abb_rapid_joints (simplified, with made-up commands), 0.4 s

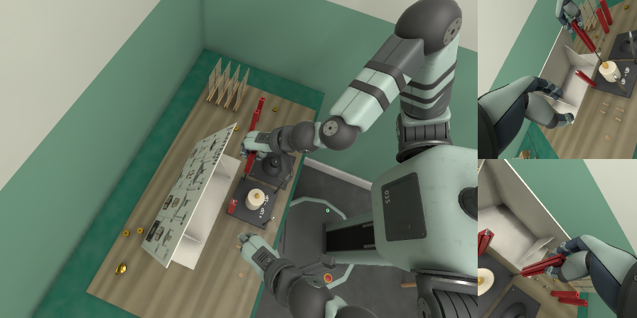R joints 147 10 45 117 54 -3 22, 490 -110 260, 0 0 -100, 96 -28 0, 13, tips 12 25 105, 20 51 106, 5 52 105, -8 36 47. L joints 162 29 22 124 14 -13 -42, 455 141 290, 1 0 -100, -78 63 0, 39, tips 13 -14 104, 20 -66 105, 6 -66 105, -8 -34 55. Torso joints 727. Base. Camera 540 168 880, -2 -39 -92, -99 -14 8
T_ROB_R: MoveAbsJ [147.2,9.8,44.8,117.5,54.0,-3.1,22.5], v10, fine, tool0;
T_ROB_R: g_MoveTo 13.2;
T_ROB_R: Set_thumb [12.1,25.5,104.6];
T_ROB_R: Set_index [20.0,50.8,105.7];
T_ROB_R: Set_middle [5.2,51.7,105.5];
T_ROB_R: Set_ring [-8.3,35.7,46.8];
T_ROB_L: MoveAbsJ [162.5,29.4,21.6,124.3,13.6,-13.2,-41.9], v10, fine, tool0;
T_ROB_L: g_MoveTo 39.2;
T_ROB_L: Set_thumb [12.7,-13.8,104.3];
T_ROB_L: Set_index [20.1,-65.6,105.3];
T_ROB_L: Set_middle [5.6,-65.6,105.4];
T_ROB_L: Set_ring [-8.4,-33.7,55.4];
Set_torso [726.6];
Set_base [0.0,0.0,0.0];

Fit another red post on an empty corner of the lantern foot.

T_ROB_R: MoveAbsJ [136.9,7.1,42.1,118.9,52.9,8.4,27.3], v200, fine, tool0;
T_ROB_R: g_MoveTo 0.3;
T_ROB_R: Set_thumb [13.6,37.4,101.0];
T_ROB_R: Set_index [18.8,43.9,103.6];
T_ROB_R: Set_middle [4.7,46.4,103.2];
T_ROB_R: Set_ring [-8.2,35.4,47.4];
T_ROB_L: MoveAbsJ [162.5,29.4,21.6,124.4,13.6,-13.2,-41.9], v10, fine, tool0;
T_ROB_L: g_MoveTo 39.4;
T_ROB_L: Set_thumb [12.5,-14.0,104.2];
T_ROB_L: Set_index [20.6,-65.6,104.8];
T_ROB_L: Set_middle [5.7,-65.7,105.4];
T_ROB_L: Set_ring [-8.4,-34.0,55.2];
Set_base [0.0,0.1,0.0];
